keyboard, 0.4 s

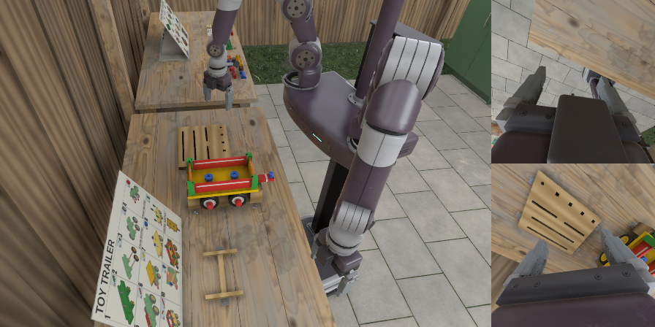R -87 685 1065, 0 100 2, 81 1 -59, 94. L 220 712 378, 0 100 0, -41 0 91, 94. Base. Camera 1693, 2 69 72, 100 -3 0

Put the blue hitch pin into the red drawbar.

R> a26 f21 w51 k1 e24 L> w1
